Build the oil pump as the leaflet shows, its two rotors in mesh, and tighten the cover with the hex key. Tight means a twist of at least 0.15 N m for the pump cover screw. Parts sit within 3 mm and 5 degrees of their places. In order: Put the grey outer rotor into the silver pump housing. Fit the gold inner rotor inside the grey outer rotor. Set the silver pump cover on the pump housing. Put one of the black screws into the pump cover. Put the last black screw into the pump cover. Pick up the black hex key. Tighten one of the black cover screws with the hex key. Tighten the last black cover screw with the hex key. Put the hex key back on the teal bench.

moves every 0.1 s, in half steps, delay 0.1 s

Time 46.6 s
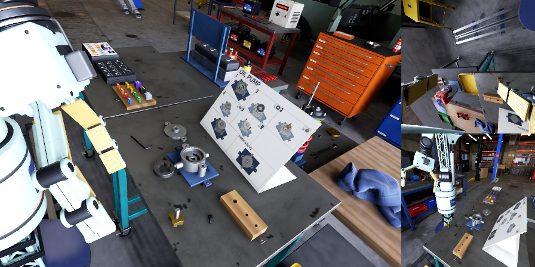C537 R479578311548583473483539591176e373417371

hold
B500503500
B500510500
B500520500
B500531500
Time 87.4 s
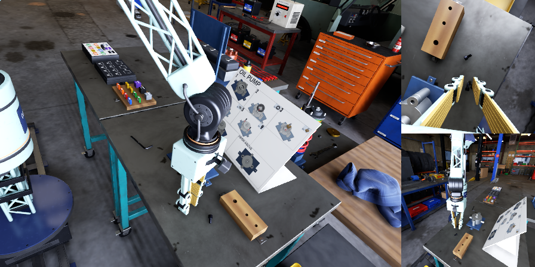C537 R515649364500600500439500421030e435485398

R490498507
R481496515500500500503
R473494521498500496500
R469498524496498494500
R471500520496498494500
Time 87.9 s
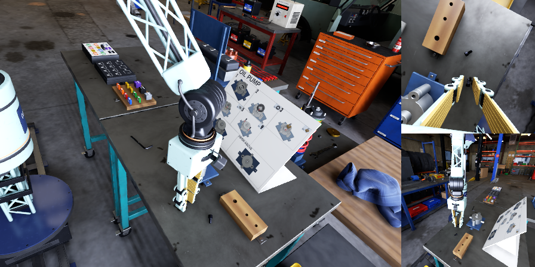C537 R511649367502600499439500421033e432480400

R477500515496500496500
R486500509498500498500
hold
hold
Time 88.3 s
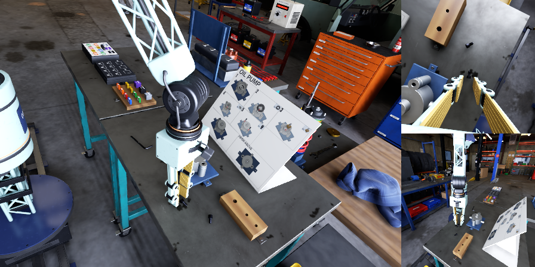C537 R507649370506600496439500420033e430476402

hold
hold
hold
R502502498
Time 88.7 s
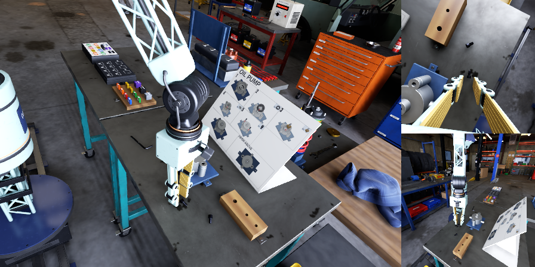C537 R507649370505600496439500420033e430477402

hold
hold
hold
R500500500500500500467
hold
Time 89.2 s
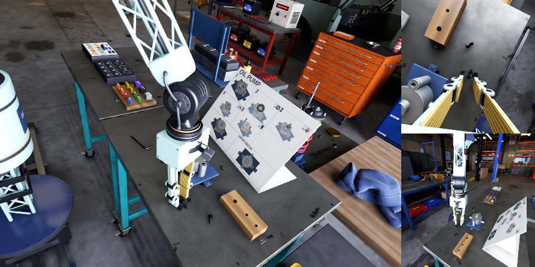C537 R508649370505600496439500420033e430477402

hold
hold
hold
hold
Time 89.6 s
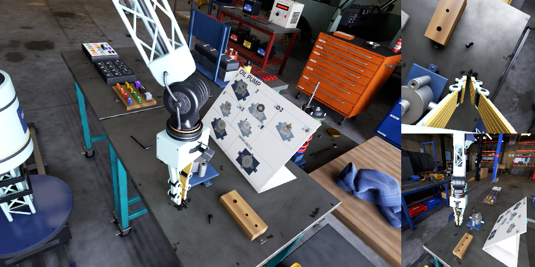C537 R508649370505600496439500420012e430477402

R500498500
R500486500
R500474500500502500500
R502468504504508500500
R505470510510514501500
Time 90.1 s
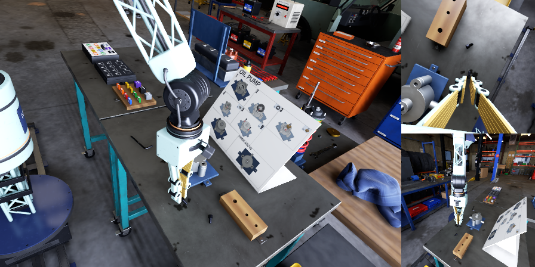C537 R508645370505600496438500421012e428474403

R507478514518522501500
R509484516522528501500
R511490515524530501500
R511490517526528501500
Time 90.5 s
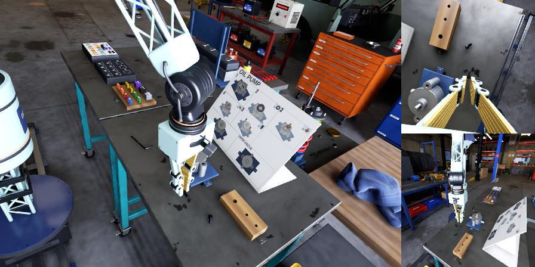C537 R509641372505600507426508434012e427475400

R511490517528528499500
R511488515528528499500
R511488517528528501500
R511488517530528500500
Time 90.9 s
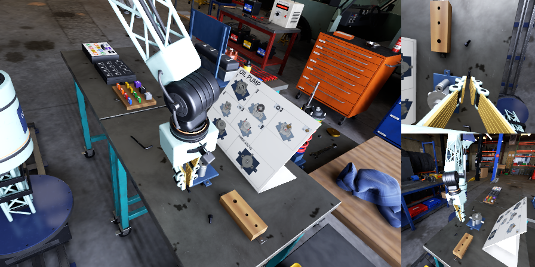C537 R511639376507597523414518453012e427477394

R511490515530526500500
R511490515530526498500
R511490517530526500500
R511490515532524500500
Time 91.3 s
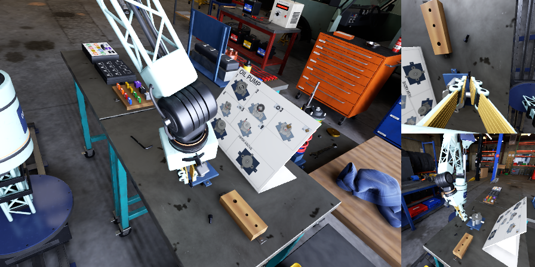C537 R514636380513591540406524475012e426481387

R511490515532524500500
R509490516532524500500
R509488518534524498500
R509490516534522498500
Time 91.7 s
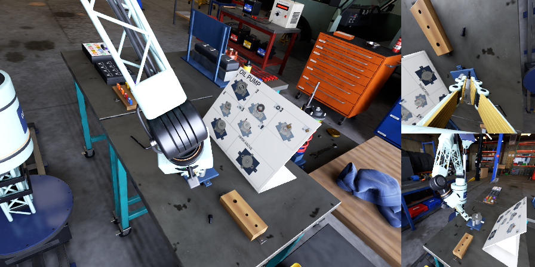C537 R516634383520581555404526497012e425485380

R509490514534522500500
R511490515534522500500
R511490515534522500500
R509490516534522500500
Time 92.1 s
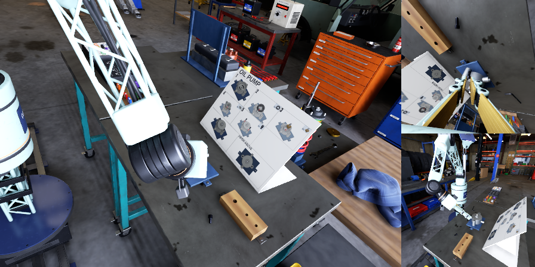C537 R518631387530567568405524518012e425490373

R509490516534522500500
R509490516534522500500
R509488514534520500500
R509488516534520500500
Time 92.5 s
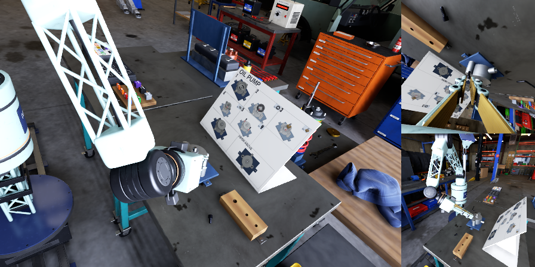C537 R520629390541550576409516538012e425495368

R511492515532520502500
R511492515532520500500
R507494512528516501500
R507502510524514499500
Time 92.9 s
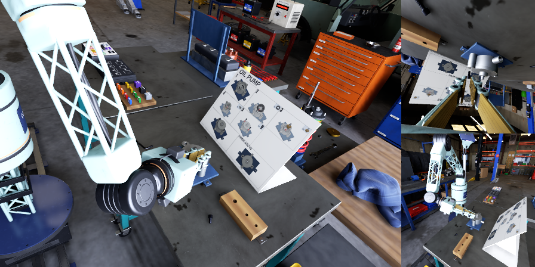C537 R523627393552534579415505553012e427500365

R502514506514508499500
R502522504506502500500
R500516500
hold
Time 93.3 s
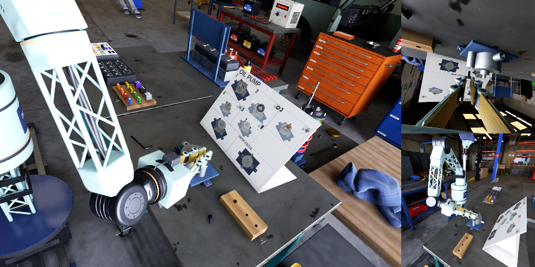C537 R523630394555526579418500557012e429505363

hold
hold
hold
hold
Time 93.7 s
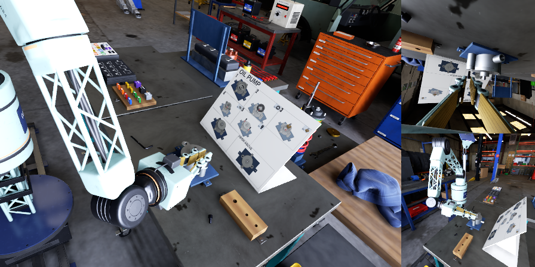C537 R523630394555527579418500557012e429505363

R500504500
R500510500
R500512500
R500510500
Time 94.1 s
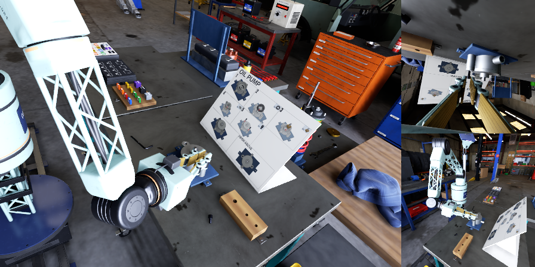C537 R523631394555527579418500557012e429506362

R500510498
R500512500
R500512500
R500512500
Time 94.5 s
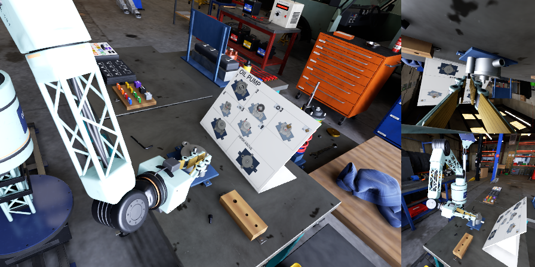C537 R523634394555527579418500557012e430508362

hold
hold
R502504500500502500515
hold
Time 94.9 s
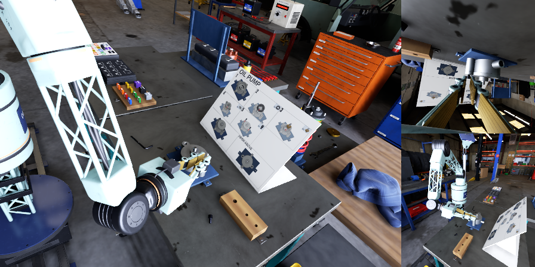C537 R523634394555526579418500557012e430509362

hold
R500500500498500500500
hold
hold
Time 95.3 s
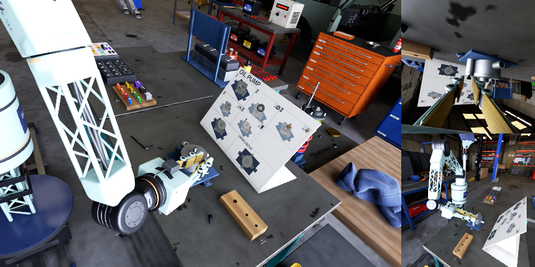C537 R523634394555527579418500557027e430509362

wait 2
R496490492
R491480484498498500500
R493480476492492502500
R499488472482484507500
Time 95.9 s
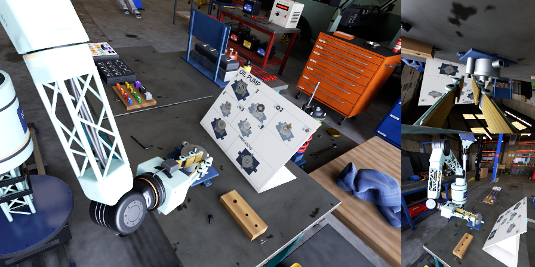C537 R522632392555528579418501557027e428506361

R507498472474480507500
R509504472470478508500
R511510473468480510500
R513510471467480512500
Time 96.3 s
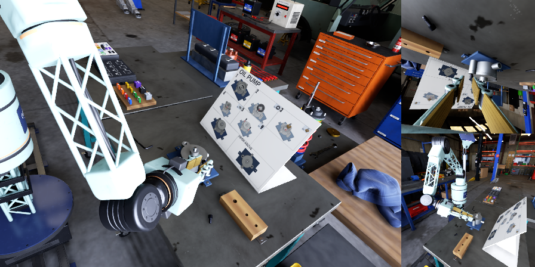C537 R523632385541544580410505543027e428503364

R511508471464482510500
R513510471464484510500
R511508471464486510500
R513510471462486510503
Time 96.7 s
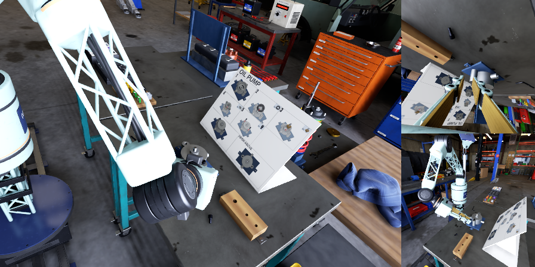C537 R525634379527564572405507530027e430500370

R511510471460486510500
R511510471460486510500
R510510469460488510500
R512510469460488510500
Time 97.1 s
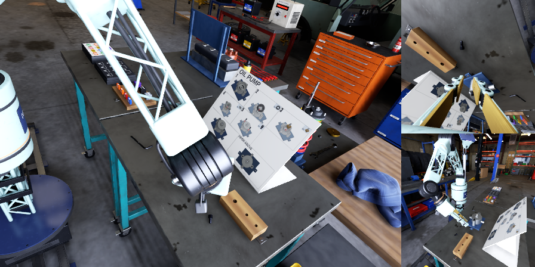C537 R527636373515582555402506518030e433497377

R513508471460488508500
R513510471460488508500
R510510469460488508500
R512510469460488508500
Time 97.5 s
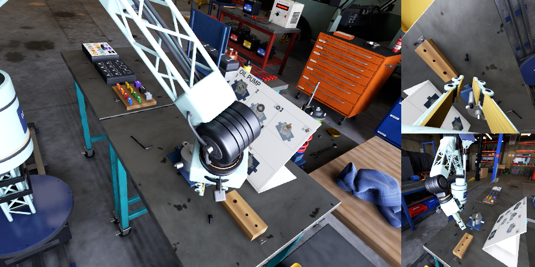C537 R530638366506594533400504508030e437495386

R510510469460490506500
R511508473464490504500
R509506480472492503500
R505504488482494503500
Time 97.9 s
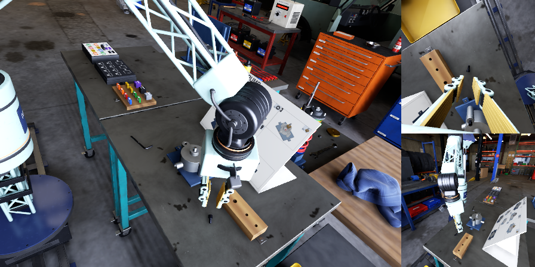C537 R532639360501600509400501499030e440494394

R502504496490498501500
hold
hold
hold
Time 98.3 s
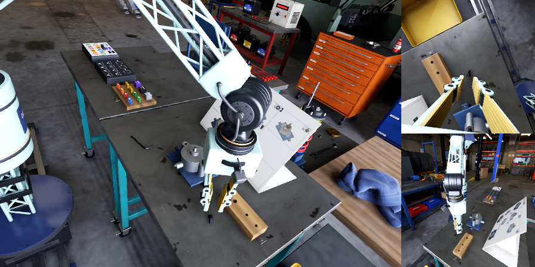C537 R533640359500600503400500498030e440494395

hold
R498500502
hold
hold
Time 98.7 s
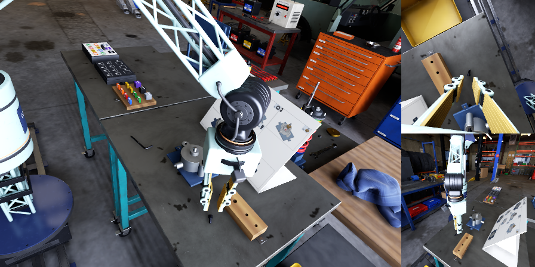C537 R532640359500600503400500498030e440493395

hold
R500510500500502500500
R500522500500504500500
R500534502500506500500
R500536502
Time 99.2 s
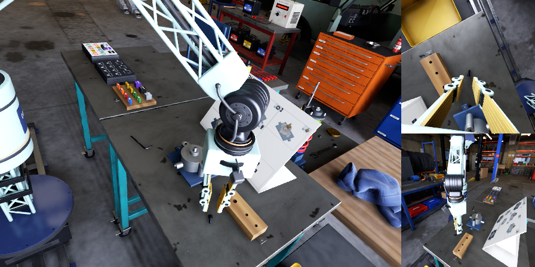C537 R532643359500600503400500500030e441495395

R500530502500502500500
R500520500
R500508500
hold
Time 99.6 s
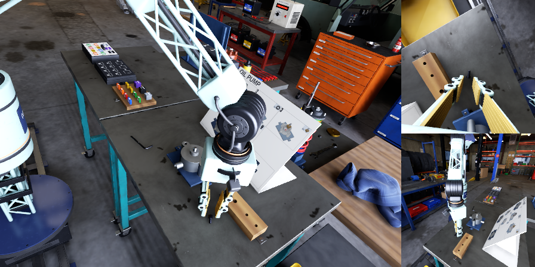C537 R532648359500600503400500501030e442498394

hold
R500500500
R500500500500500500470
hold
R500500500
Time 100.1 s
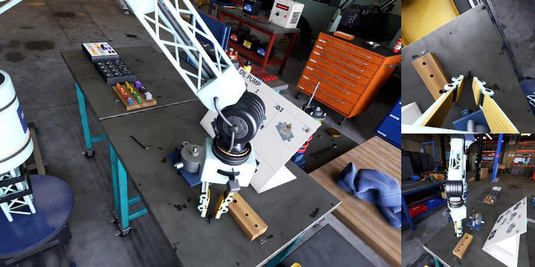C537 R532648359500600503400500501023e442498395

hold
hold
hold
R500498500
R500488500
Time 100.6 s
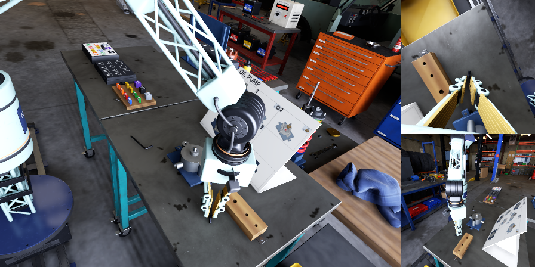C537 R532648359500600503400500501012e442498395

R498474502502502500500
R495464512510504497500
R489462523518504497500
R482470535530506496500
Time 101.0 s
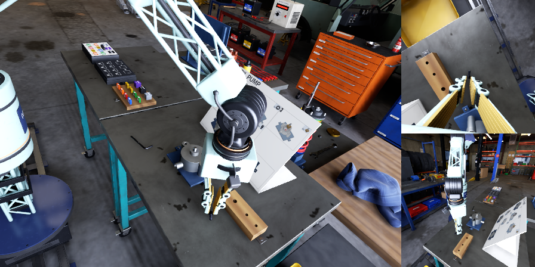C537 R532643361501600507400501503012e439493394

R478476543538508494500
R478478545542510494500
R480476545542510492500
R480478543542510492500
